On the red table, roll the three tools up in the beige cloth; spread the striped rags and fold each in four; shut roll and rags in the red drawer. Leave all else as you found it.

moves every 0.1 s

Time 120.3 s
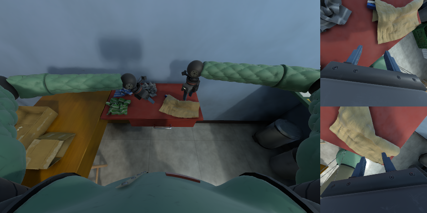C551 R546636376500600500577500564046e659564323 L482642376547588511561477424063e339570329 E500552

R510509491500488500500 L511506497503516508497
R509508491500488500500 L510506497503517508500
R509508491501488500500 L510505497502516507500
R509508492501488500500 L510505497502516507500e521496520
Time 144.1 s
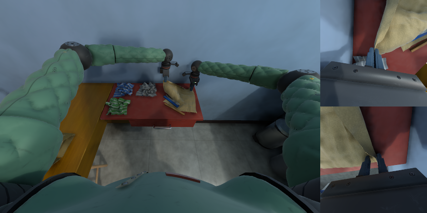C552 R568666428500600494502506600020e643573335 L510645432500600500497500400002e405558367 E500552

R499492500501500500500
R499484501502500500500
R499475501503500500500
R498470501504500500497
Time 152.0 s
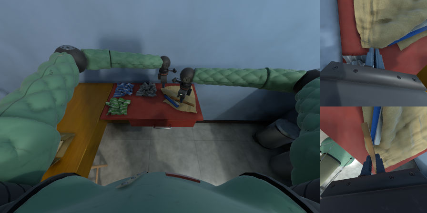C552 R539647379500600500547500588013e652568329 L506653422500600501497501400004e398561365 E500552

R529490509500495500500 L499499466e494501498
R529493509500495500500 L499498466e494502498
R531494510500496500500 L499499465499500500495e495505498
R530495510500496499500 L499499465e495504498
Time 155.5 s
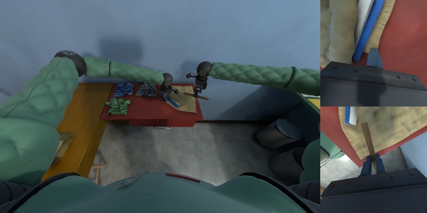C551 R563643387500600499536500593013e664563316 L509667396500600500437499423000e395566364 E500552

hold
L499501499
hold
L499501499
L498501498
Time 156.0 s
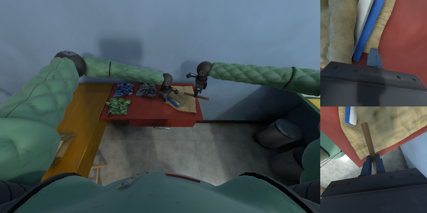C551 R563643387500600499536500593013e664563316 L509668396500600500437500422000e395566364 E500552

L497500496500498500500
L494500493500495500500
L492501490500492500500
L490501489500491500500
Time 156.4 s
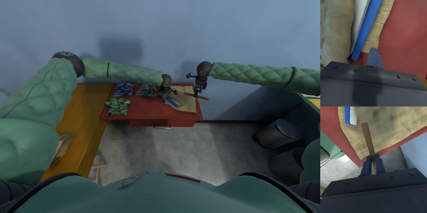C551 R563643387500600499536501593013e664563316 L507668393500600500443500418000e393566364 E500552

L490500488500491500500
L490500488500491500500
L492501487500490500500
L492501487500490500500
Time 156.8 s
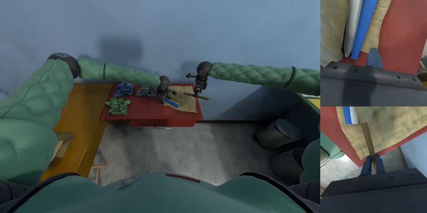C551 R563643387500600499536500593013e664563316 L503668389500600500455500411000e389567362 E500552

L492501486500491500500
L493500486500492500500
L494501486500492500500
L494501486500492500500
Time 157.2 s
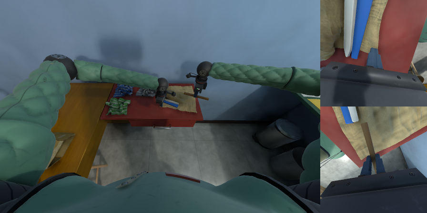C551 R563643387500600499536500593013e664563316 L501668384500600501466501406000e385568361 E500552

L494501485499492500500
L495501485499492500500
L495501485500492500500
L496501485500492500500
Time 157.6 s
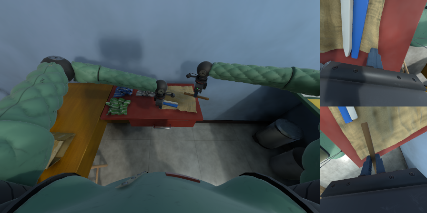C551 R563643387500600499536500593013e664563316 L499668379500600500477501403000e382569359 E500552

L496501485500492500500
L496501485499492500500
L496501485499492500500
L496501485500492500500
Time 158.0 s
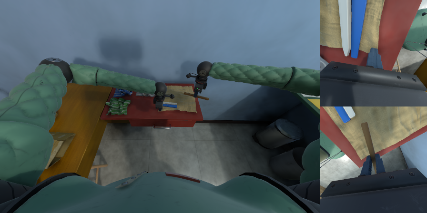C551 R563643387500600499536500593013e664563316 L498668374500600500488500401000e380571358 E500552

L497501484500492500500
L498501485500493500500
L498501489500495500500
L499501492499497500500
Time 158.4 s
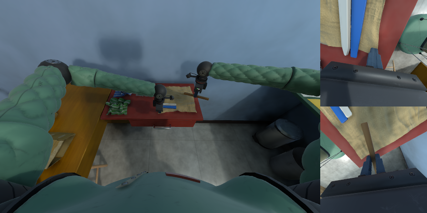C551 R563643387500600499536500593013e664563316 L497668369500600501497501400000e378572357 E500552

hold
hold
hold
hold
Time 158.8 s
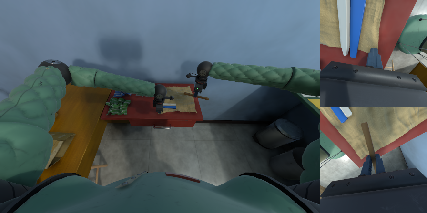C551 R563643387500600499536500593013e664563316 L497668369500600500497500400000e378572357 E500552

L498494498
L497486498500499500510
L497476500500495500507
L498470501500491500512
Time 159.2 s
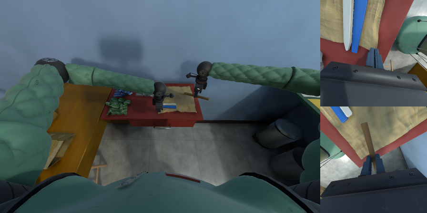C551 R563643387500600499536500593013e664563316 L497661369500600500502500400004e377570357 E500552

L499468504500487500500e500485502
L499469506500484501515e500487502
L500471508500483500500e502489502
L501472511500482500507e503492502
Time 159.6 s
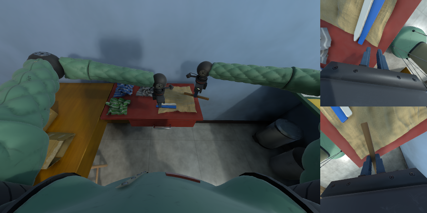C551 R563643387500600499536500593013e664563316 L497649372500600500524500403026e376563357 E500552

L502474513500482500500
L503476514500483500504
L503482512500487500500
L502487510500490500500
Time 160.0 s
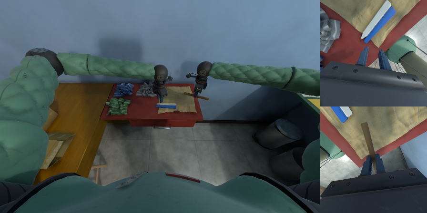C551 R563643387500600499536500593013e664563316 L498641377500600500545500411030e376560358 E500552

L501492505
hold
hold
hold
L501503500500503500504
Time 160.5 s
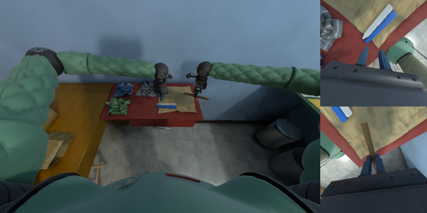C551 R563643387500600499536500593013e664563316 L499639378500600499548500412030e377560358 E500552

L504507502500506500511
L507512504500510500500
L509515505501513500507
L510516505501514500500
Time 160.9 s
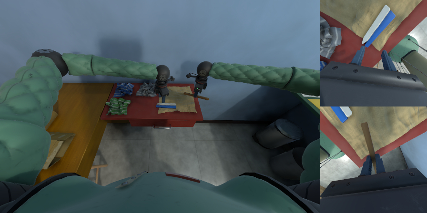C551 R563643387500600499536500593013e664563316 L502644380500600500536500407048e380562359 E500552

L510516504500514500507e518508507
L510517505500514500500
L510517505500515499507
L510517505500515499500
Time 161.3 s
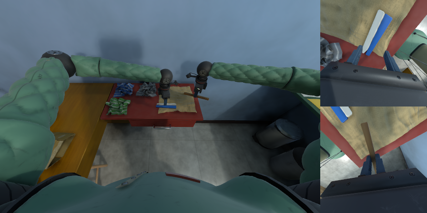C551 R563643387500600499536500593013e664563316 L506652382500600500516500401062e386565361 E500552

L510516505500514500504
L509512504501511500500
L506508502501508500500
L502504501
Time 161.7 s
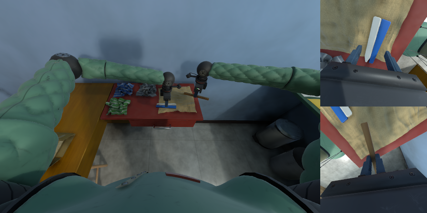C551 R563643387500600499536500593013e664563316 L510658384499600500499500400066e390568362 E500552

hold
L499499499
hold
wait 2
L500501499500501500497
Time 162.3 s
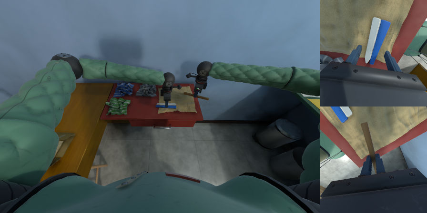C551 R563643387500600499536500593013e664563316 L510658385499600500498500400066e391568363 E500552

L500505498
L501509497
L501511497500500500494
L501512498e507509501
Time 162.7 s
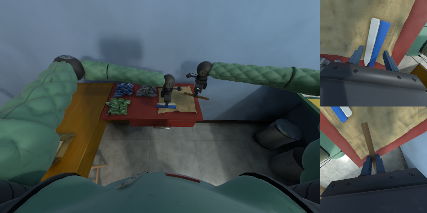C551 R563643387500600499536500593013e664563316 L511662384499600500497500400058e392570363 E500552

L500513499e506507501
L500510499
L499507499
L499503499
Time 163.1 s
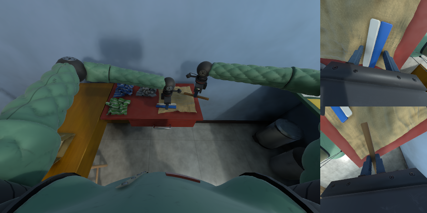C551 R563643387500600499536500593013e664563316 L511667384499600500497500400058e393572363 E500552

hold
hold
L499499499500500499497
hold
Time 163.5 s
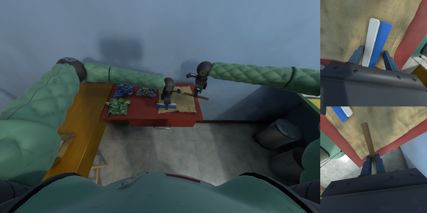C551 R563643387500600499536500593013e664563316 L511667384500600500497500400056e393573363 E500552

hold
L499498499500500500497
hold
L500498499500500500497
